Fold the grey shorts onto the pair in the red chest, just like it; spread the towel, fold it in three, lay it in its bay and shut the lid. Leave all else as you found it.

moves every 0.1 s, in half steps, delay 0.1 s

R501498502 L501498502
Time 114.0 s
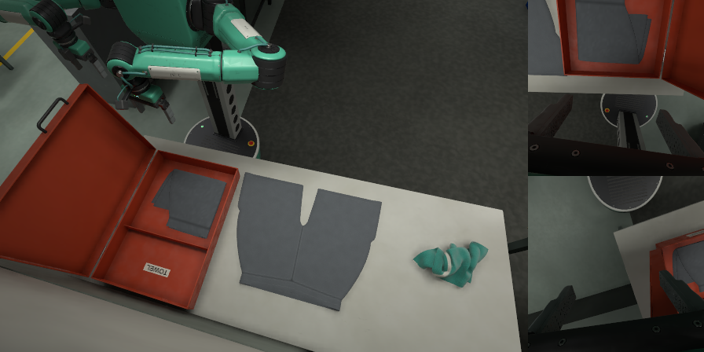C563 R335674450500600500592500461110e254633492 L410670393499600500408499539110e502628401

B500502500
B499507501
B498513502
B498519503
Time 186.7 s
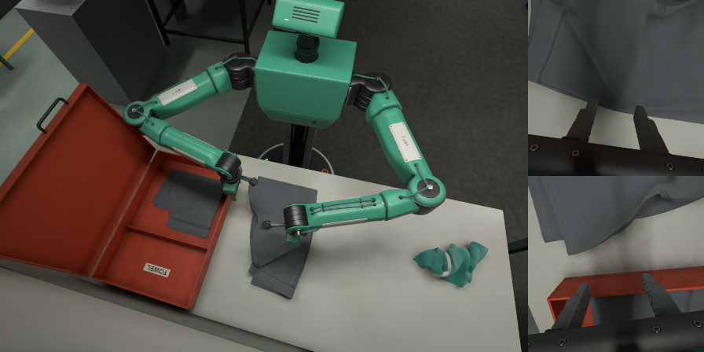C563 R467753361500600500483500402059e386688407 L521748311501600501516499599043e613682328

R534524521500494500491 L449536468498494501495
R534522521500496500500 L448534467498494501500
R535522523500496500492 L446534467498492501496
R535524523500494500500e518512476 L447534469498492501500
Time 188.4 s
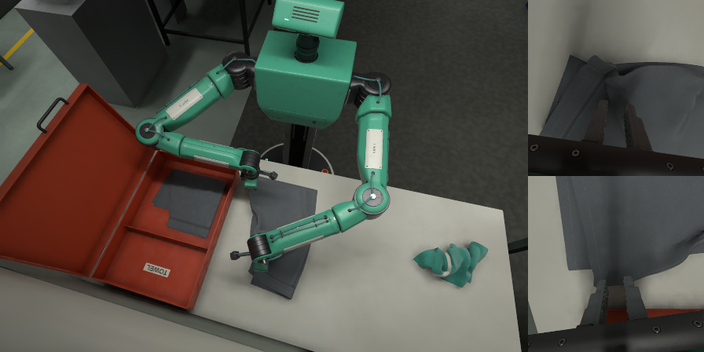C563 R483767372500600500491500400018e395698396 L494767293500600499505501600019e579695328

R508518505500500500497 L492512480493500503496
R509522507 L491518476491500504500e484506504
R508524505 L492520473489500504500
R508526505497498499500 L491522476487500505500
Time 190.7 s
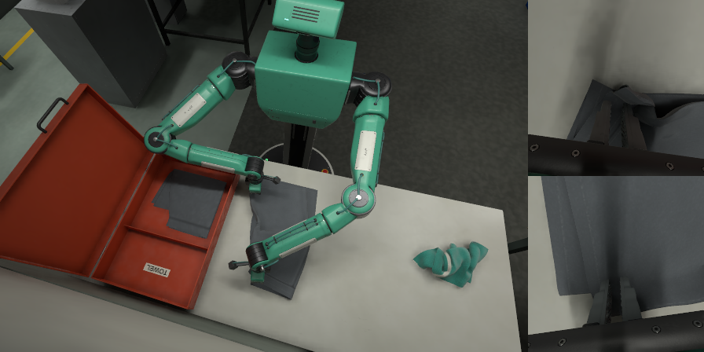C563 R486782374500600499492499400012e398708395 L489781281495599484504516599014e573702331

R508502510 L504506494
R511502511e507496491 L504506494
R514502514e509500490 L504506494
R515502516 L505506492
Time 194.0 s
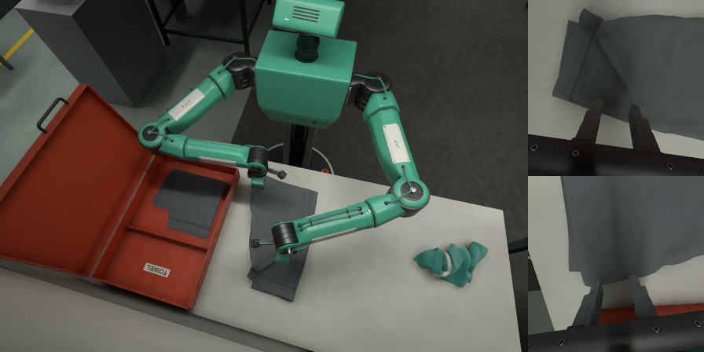C563 R491752365500600500483500401041e401692387 L516746299498600497516503599041e606682327

R495482459498504501506 L560472550506506498506
R495484459500504500500 L555476547504504499500
R495484459500504500505 L552476546502504499506e554484513
R495486461498504501500 L551478547502504499500
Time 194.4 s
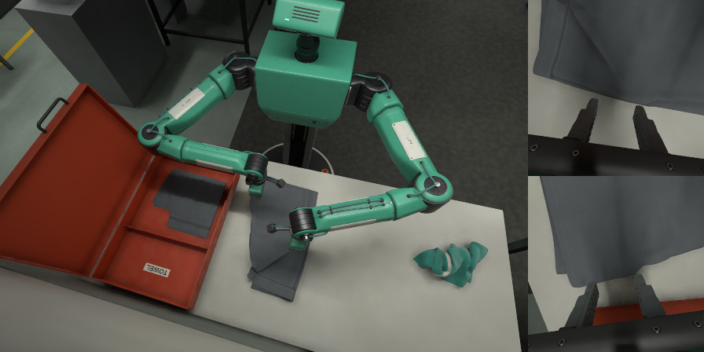C563 R490749357501600500480500402052e402691386 L527741308499600500520500598053e616680329

R495488461498504501506 L551480547502504499506
R497488458500504500500 L548484546502504499500
R499490460500504500506 L545488545502504499506
R499494464500504500500 L539490540
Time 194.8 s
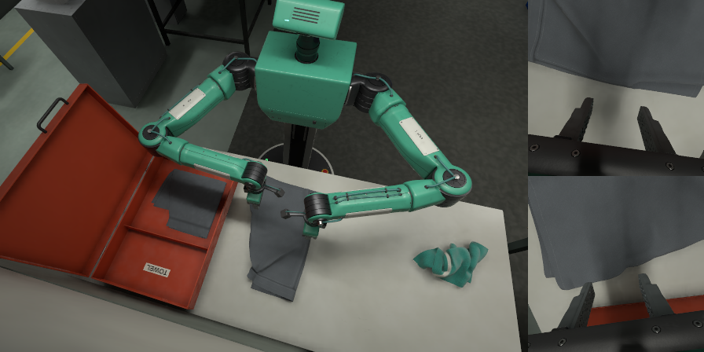C563 R490746347500600500477500403064e404689385 L538737318499600500523500597065e628677333

R497496471498504501506 L532492533500502500505
R498496479 L523496525499504498500
R499498486e508490493 L516498519
Re505494496 Le503494501
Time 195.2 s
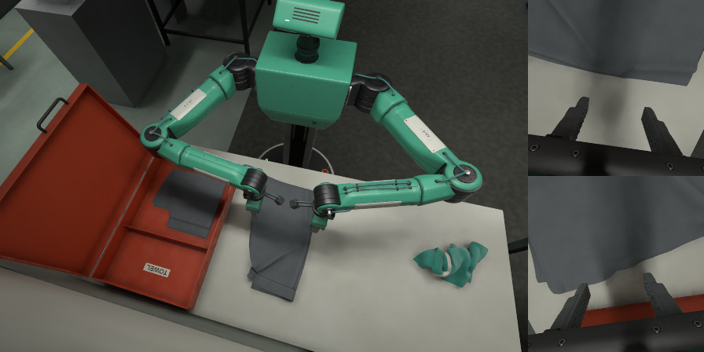C563 R489746341500600500475500403070e406688382 L544736324500600500525500597070e637677336

R500498500
L499498503
hold
hold
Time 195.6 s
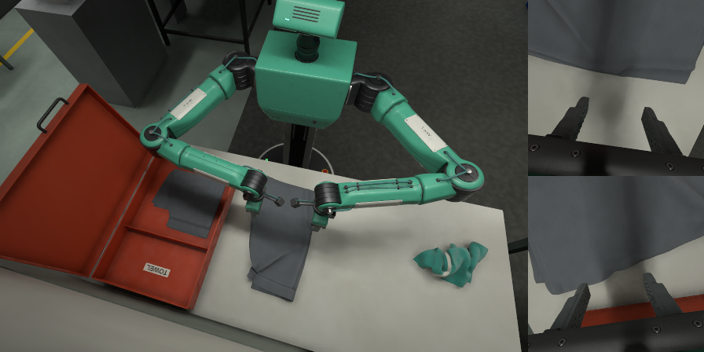C563 R489746340500600499475499403070e406688382 L544736324500600500525500597070e637676336

hold
R499498503
hold
hold
R499498503
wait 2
R500508500 L495514504
R502520499500500500497 L491532506500500500497
R502534499 L485548506
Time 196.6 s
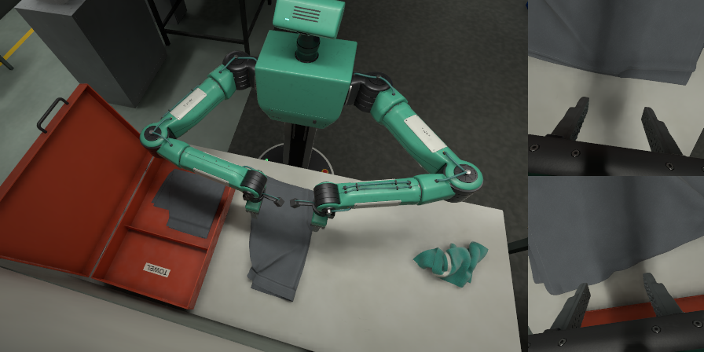C563 R489748340500600500475500403067e406689382 L544740325500600500525500597067e636678336

R503542497 L479562506
R503552497 L475576508
R503558497 L475582508e472542489
R503558497500500500500 L478580509e470536490
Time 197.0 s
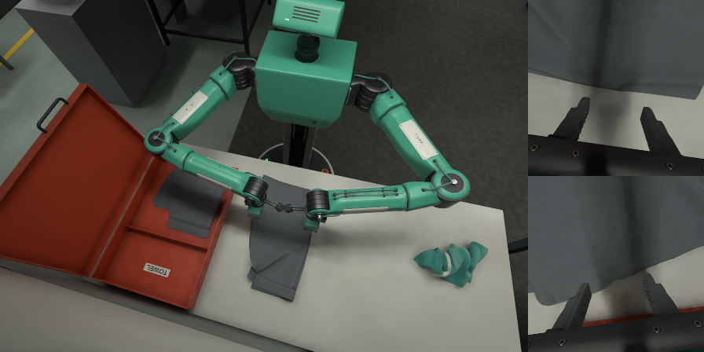C563 R490758339500600500475500403067e407693382 L539754326500600500525500597067e632684334

R503554497500502500497 L481572507
R503548501500502500497 L485564506
R503544501500500500500 L491554504
R503542501 L495546504
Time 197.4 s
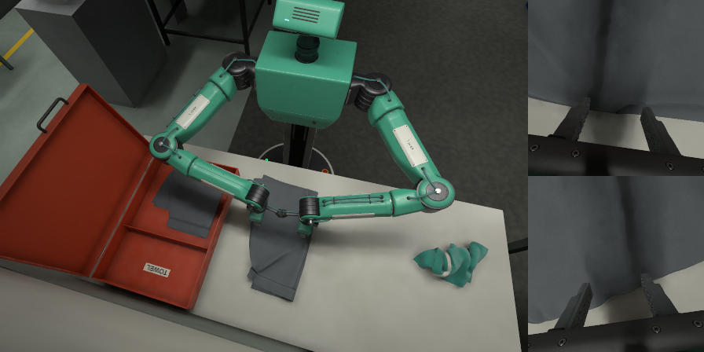C563 R490771338500600501474500403064e410701382 L535771326500600500525500597067e625694332

R503538501 L495542504
R503536501 L497538503
R501532502 L499534503
R501524502 L499524503
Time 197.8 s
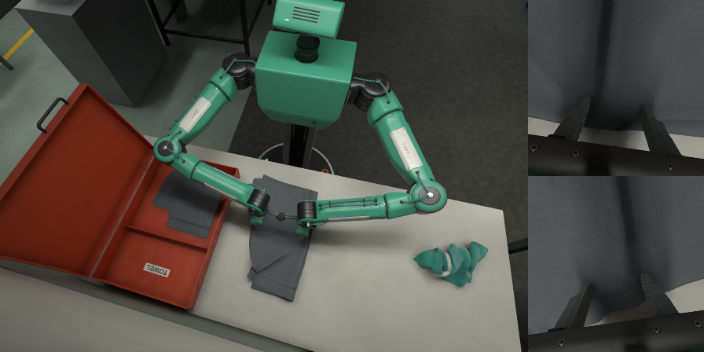C563 R491779338500600500474500403064e411705382 L535779327500600500525500597067e624698332

R501518502 L499516503
R501512502 L499508503501500502497
R501508502 L501504502501500502496
R501508502 L501506502
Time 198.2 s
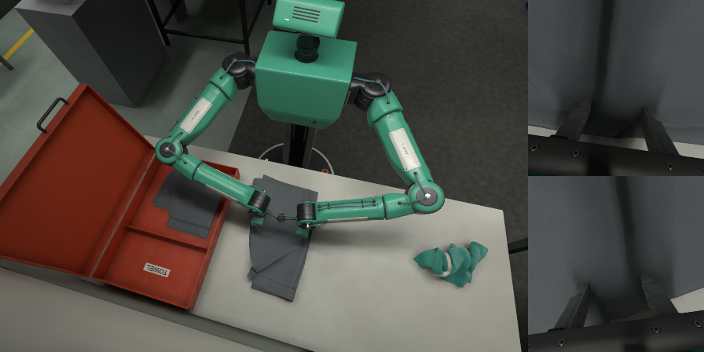C563 R491782338500600500474500403064e411707382 L534782327500600500525500597063e623700333

hold
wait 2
L501504502500500500503
hold
hold
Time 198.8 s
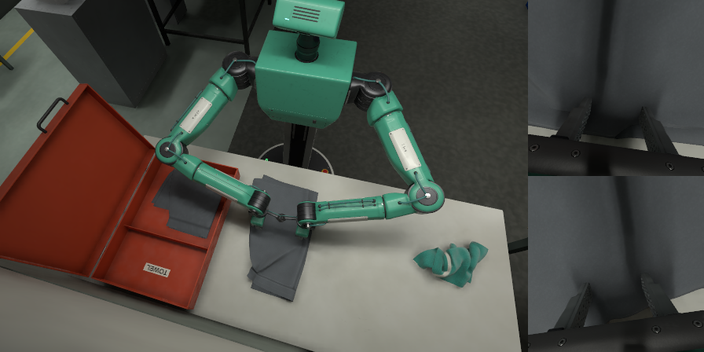C563 R491782338500600500474500403064e411707382 L534782327499600500525500597066e623700333

R501508502500500500490 L501504502502500499490
L501504502502500499490
L501504502500500500490
hold
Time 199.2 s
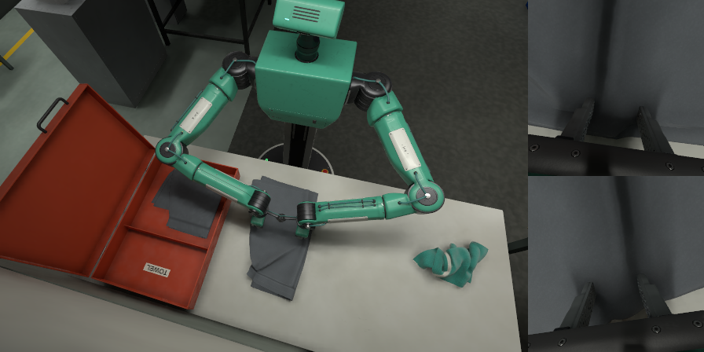C563 R491782338500600500474500403055e412707382 L534782327500600500525500597056e623700333

hold
hold
R499508503502500499490 L501504502500500500490
hold
